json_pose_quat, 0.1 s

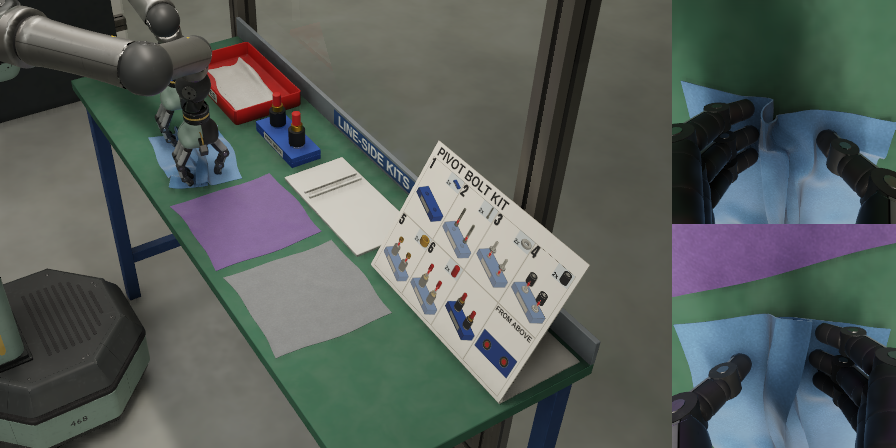R 421 -329 18, -1 0 -100, -98 19 1, 48, tips 0 -37 145, 23 34 147, 0 29 147, -23 32 147. L 449 -158 18, -1 0 -100, 99 -16 -1, 48, tips 0 37 145, 23 -33 147, 0 -29 147, -23 -29 147. Base. Camera -166 -1887 1224, 40 65 -64, 85 -52 0
{"right": {"position": [0.421, -0.329, 0.018], "rotation": [0.004, 0.636, -0.771, -0.005], "gripper": 0.048, "thumb": [0.000, -0.037, 0.145], "index": [0.023, 0.034, 0.147], "middle": [0.000, 0.029, 0.147], "ring": [-0.023, 0.032, 0.147]}, "left": {"position": [0.449, -0.158, 0.018], "rotation": [0.005, -0.763, -0.647, 0.003], "gripper": 0.048, "thumb": [0.000, 0.037, 0.145], "index": [0.023, -0.033, 0.147], "middle": [0.000, -0.029, 0.147], "ring": [-0.023, -0.029, 0.147]}, "base": [0.000, 0.000, 0.000]}

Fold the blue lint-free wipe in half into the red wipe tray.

{"right": {"position": [0.422, -0.330, 0.014], "rotation": [0.004, 0.636, -0.772, -0.004], "gripper": 0.026, "thumb": [0.000, -0.024, 0.145], "index": [0.023, 0.022, 0.147], "middle": [0.000, 0.018, 0.147], "ring": [-0.023, 0.019, 0.147]}, "left": {"position": [0.450, -0.158, 0.015], "gripper": 0.036, "thumb": [0.000, 0.038, 0.145], "index": [0.023, -0.021, 0.147], "middle": [0.000, -0.018, 0.147], "ring": [-0.023, -0.018, 0.147]}}
